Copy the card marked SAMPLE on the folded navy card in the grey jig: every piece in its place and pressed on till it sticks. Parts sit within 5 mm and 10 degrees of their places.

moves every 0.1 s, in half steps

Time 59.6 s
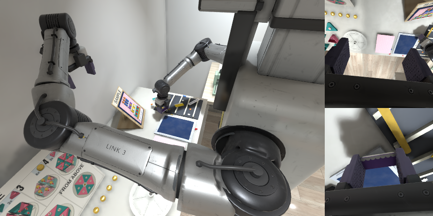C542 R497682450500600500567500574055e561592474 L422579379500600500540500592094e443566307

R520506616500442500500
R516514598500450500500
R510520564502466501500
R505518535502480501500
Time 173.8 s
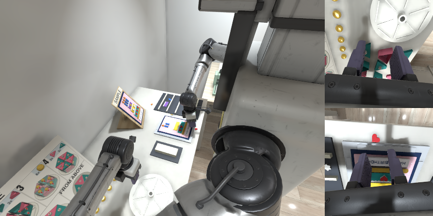C542 R543681411523597490483494402031e568594475 L464649318500600500594500466044e449594238

R565496486503558464500
R540498491503536477500
R518498497503518490500
hold
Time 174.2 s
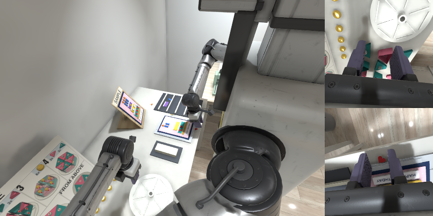C542 R550681409534593485459500409031e572595475 L464649318500600500594500466044e449594238

hold
hold
R500500500498498499491
R500502500
R498506499500498500500
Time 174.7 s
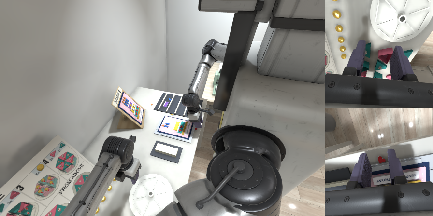C542 R550681409535593485460500408031e572595475 L464649318500600500594500466044e449594238

R498512499500496500500
R500522500
R500532500500498500500
R500538500500498500500
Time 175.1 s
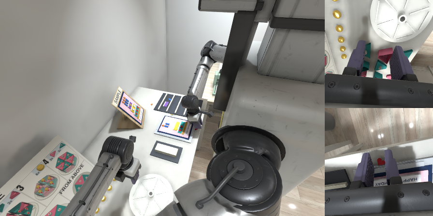C542 R550685409535593486462500408022e570597474 L464649318500600500594500466044e449594238

R498536499
R500528500
R500518500
hold
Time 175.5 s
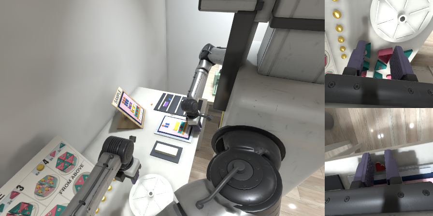C542 R550691409535593486462500407022e568601473 L464649318500600500594500466044e449594238

R500502500
hold
R499500502500500500478
hold
R500500500
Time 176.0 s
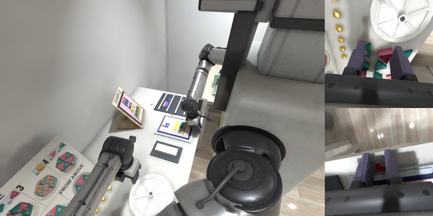C542 R550691409535593486462500407020e568601473 L464649318500600500594500466044e449594238

hold
hold
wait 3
R500490500
R500478500
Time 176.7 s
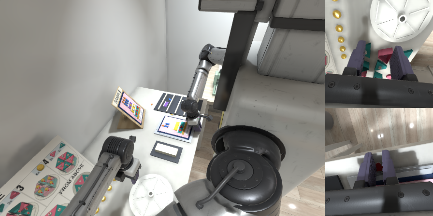C542 R550691409535593486463500407015e568600473 L464649318500600500594500466044e449594238

R499460502e508474509
R497450500500504500500
R493456502500518500500
R487472503500536500500
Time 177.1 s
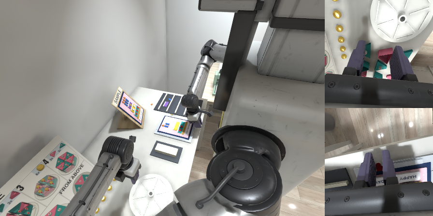C542 R549682409534593484458500409015e571595475 L464649318500600500594500466044e449594238

R476488504500562500500
R468496505500582500500
R462500508500596500500
R460500511500602500500
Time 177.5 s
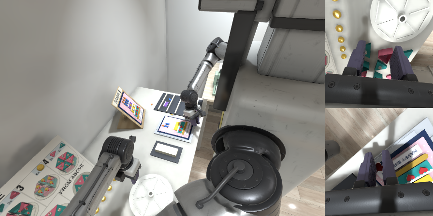C542 R543680410521593469418500443015e580593475 L464649318500600500594500466044e449594238

R459500513500606500500e543488501
R457502515502606501500
R455500515502604501500
R456500516500604500500
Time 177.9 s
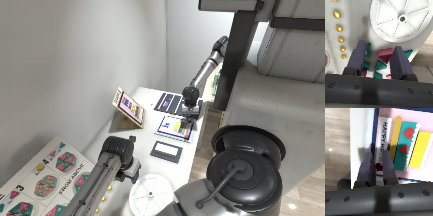C542 R535681413495593463401500514015e588592475 L464649318500600500594500466044e449594238

R459500516499602502500
R462500518500598500500
R463502517500592500500
R466504516500586500500
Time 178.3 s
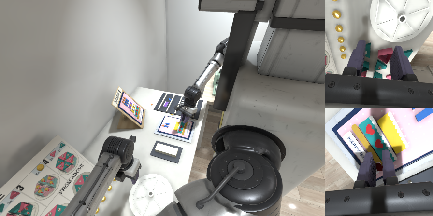C542 R527681417473593475433500574015e592595474 L464649318500600500594500466044e449594238

R474506513502568501500
R485504509502544501500
R492502504500524500500
hold
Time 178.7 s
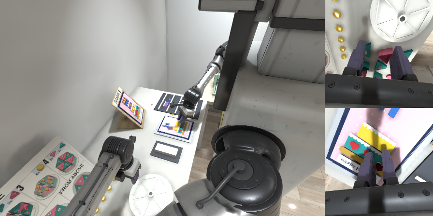C542 R523682419465593486463500593015e592598473 L464649318500600500594500466044e449594238

hold
hold
R500506500500498500500
R500510500500496500500
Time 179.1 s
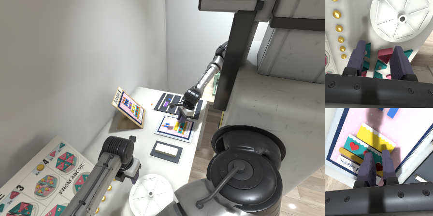C542 R523682419465593486463500593015e591599473 L464649318500600500594500466044e449594238

R500518500
R500522500
R500522500
R500518500
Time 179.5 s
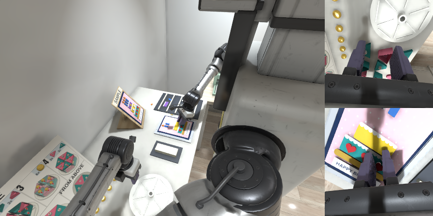C542 R523686419465593486462500593015e590601473 L464649318500600500594500466044e449594238

R500512500
R500508500
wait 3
R500504500500500500515
R500504500500500500505
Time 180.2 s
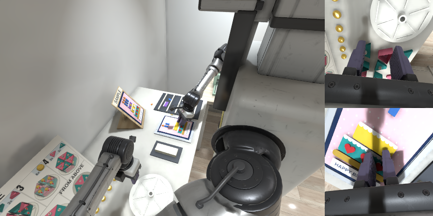C542 R523687419465593486462500593015e590601472 L464649318500600500594500466044e449594238

hold
hold
R500504500
hold
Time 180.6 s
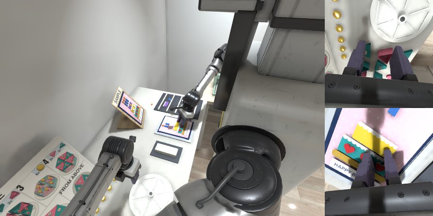C542 R523687419465593486462500593020e590602472 L464649318500600500594500466044e449594238

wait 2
R501492498e497492503
R502482501500502500500e501484506
R504470511500508500500
R512464523500520500510
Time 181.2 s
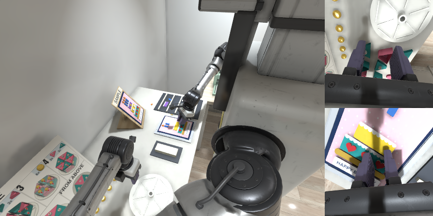C542 R523684420465593487464500593020e591599473 L464649318500600500594500466044e449594238

R526472547500542500500
R539486573500564500500
R548494590500576500500
R549496589500576500500
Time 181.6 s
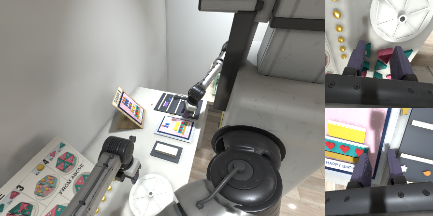C542 R530680433463593501503500600030e601591473 L464649318500600500594500466044e449594238

R537496568502560501500
R523498544502540501500
R512500520500518500500
hold
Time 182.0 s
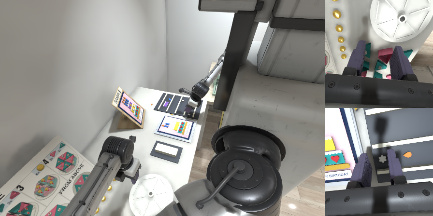C542 R536680443464593513534500594030e606587473 L464649318500600500594500466044e449594238

R500500500
hold
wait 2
R499504502
R497510503
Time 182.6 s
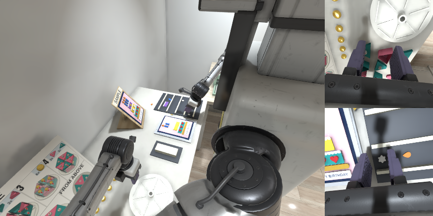C542 R536680443464593512534500594030e606587473 L464649318500600500594500466044e449594238

R499522502
R500532500500498500500
R501538498
R500538500
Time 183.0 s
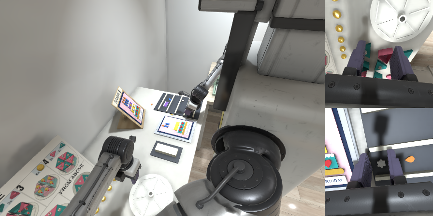C542 R536687443464593512533500594030e604590472 L464649318500600500594500466044e449594238

R502528501
R500518500
hold
R500502500
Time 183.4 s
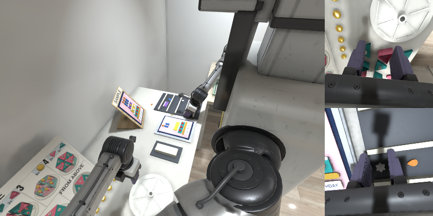C542 R536690444464593512533500594030e603593472 L464649318500600500594500466044e449594238

hold
R500500500500500500470
hold
hold
hold
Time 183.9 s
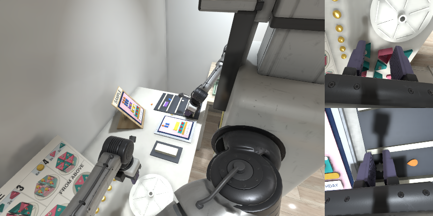C542 R536690444464593512533500594016e603593472 L464649318500600500594500466044e449594238

hold
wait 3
R500488500
R500474500
R498458496500498500500
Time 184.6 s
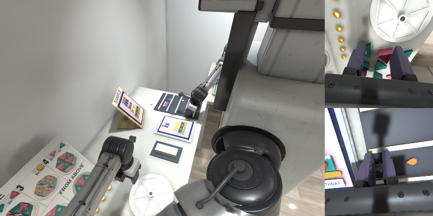C542 R536688443464593512533500594015e604592472 L464649318500600500594500466044e449594238

R490454487501494498500
R472466465500484500500
R454484440500474500500
R435496415500464500500e435550504
